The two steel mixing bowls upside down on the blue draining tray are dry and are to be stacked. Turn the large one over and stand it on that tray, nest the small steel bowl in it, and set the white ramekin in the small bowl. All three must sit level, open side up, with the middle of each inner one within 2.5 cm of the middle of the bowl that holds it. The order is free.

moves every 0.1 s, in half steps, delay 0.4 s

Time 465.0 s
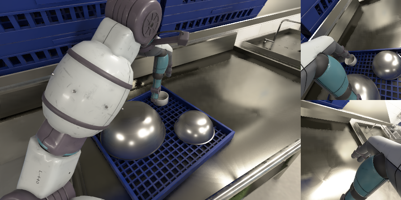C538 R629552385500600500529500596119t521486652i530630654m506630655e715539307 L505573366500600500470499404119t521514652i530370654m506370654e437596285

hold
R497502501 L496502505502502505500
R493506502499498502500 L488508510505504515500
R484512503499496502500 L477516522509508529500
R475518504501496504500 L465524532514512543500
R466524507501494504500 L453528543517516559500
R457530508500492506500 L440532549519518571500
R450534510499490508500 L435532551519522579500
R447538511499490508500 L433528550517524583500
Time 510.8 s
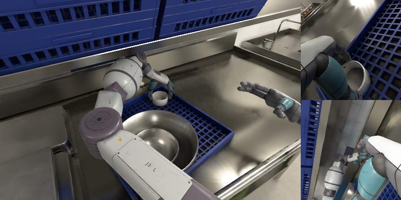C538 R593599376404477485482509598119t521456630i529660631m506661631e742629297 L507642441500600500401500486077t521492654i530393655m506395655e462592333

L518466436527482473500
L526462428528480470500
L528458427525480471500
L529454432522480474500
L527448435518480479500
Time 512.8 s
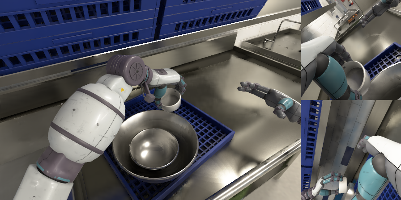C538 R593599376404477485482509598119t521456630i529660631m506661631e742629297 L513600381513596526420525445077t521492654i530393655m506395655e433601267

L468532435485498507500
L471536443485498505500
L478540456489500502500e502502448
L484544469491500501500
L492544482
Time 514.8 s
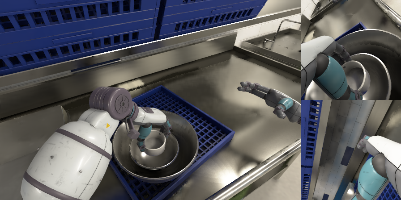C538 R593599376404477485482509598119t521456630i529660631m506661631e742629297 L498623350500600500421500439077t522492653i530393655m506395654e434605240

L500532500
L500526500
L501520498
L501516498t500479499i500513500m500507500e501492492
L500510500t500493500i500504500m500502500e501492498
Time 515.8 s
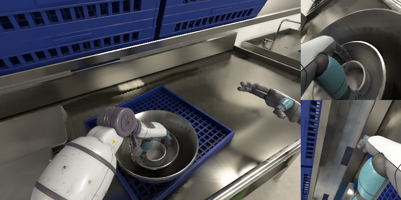C538 R593599375404477485482509598119t521456630i529660631m506661631e742629297 L498639350500600500421500439078t521492653i530393655m506395655e434606235

Lt500506500i500493500m500491500
L498500499t500508500i500492500m500487500
Lt500505500i500495500m500487500
L498500499i500499500m500489499
Lt500506499
L498502499t500507499m500491499
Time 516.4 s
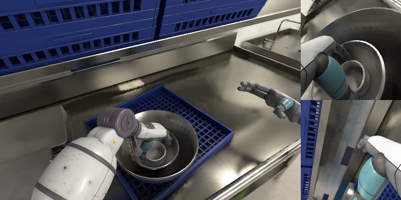C538 R593599376404477485482509598119t521456630i529660631m506661631e742629297 L498640350500600500421500439086t522496653i530388655m506391655e434606235

Lt500509499
Lt500510499m499492499
Lt500511499
Lt500512498m499493499
Lt500507499i500502500m499498500
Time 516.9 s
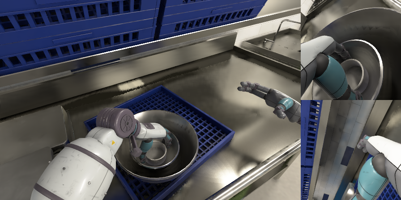C538 R593599376404477485482509598119t521456630i529660631m506661631e742629297 L498640350500600500421500439091t521495654i530384655m506384655e435606234

L500502500t501502500m499500500
Lt501494500i500507501m500503500
Lt501486500i500510501m500506500
hold
L500500500t500507499i500498499m500499500
L501498503t500511499
L501496503t500512499
Lt500505500
Lt500501500
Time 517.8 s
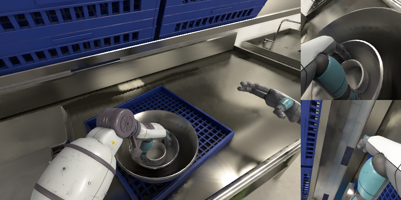C538 R593599376404477485482509598119t521456630i529660631m506661631e742629297 L498640350500600500421500439079t522489654i530389655m506389655e435606234

hold
L500498500t500499500
L500496500
L500492500
L500486500
L500480500
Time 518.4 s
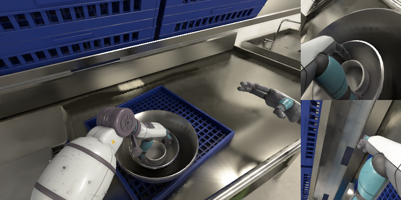C538 R593599376404477485482509598119t521456630i529660631m506661631e742629297 L498639350500600500421500439091t521498653i530386654m506387655e434606235

L500474500
L500466500
L500456500
L500446500t500503500i500497500m500497500
L500436500t500507500i500494500m500494500
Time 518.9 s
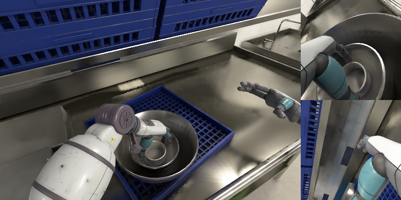C538 R593599376404477485482509598119t521456630i529660631m506661631e742629297 L498636350500600500421500439091t521497653i530386654m506386655e434606235

L496432494t500510500i500491500m500491500
Re500500500 L490430486500496500500t500509500i500491501m500489500e499492508
L481432470500494500500t500510499i500490499m500489500e501494490
Re503496499 L473438452498490499500e504502472
L463446438498488499500e508510454
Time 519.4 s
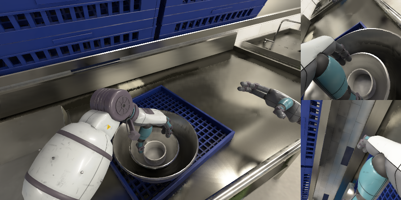C538 R593599376404477485482509598119t521456630i529660631m506661631e742629297 L498621350500600500421500439099t521502653i530382654m506382655e434606240

Re502500501 L454452426497486501500e511514440
L454458426499486502500e514514437
L460464433498486499500
L468472448498490499500
L478482467497494501500
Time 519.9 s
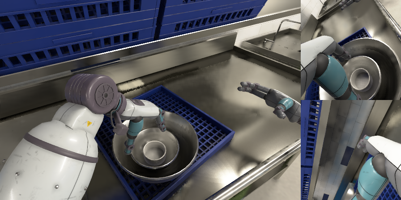C538 R593599376404477485482509598119t521456630i529660631m506661631e742629296 L491604338500600501426501432119t521513652i530375655m506370655e435606235

L489490483497496501500
L496498494
L498500499
hold
hold
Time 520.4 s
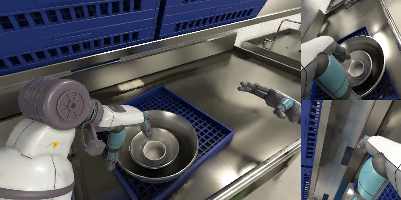C538 R592599375404477485482509598119t521456630i529660631m506661631e742629297 L482596324500600501433500425119t521514652i530375655m506370655e438610222

hold
hold
hold
hold
hold
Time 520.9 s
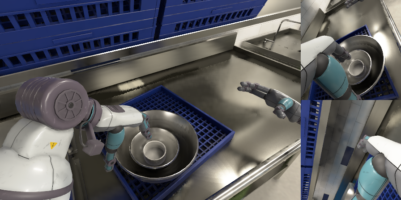C538 R592599376404477485482509598119t521456630i529660631m506661631e742629297 L482596323500600500434500425119t521514652i530375655m506370655e438609221

hold
hold
hold
hold
hold
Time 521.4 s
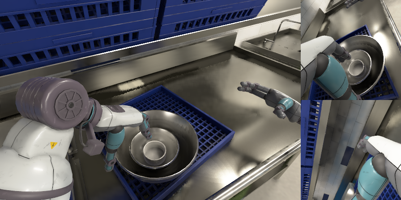C538 R593599376404477485482509598119t521456630i529660631m506661631e742629297 L482596323500600500434500425119t521514652i530375655m506370655e438609221

done
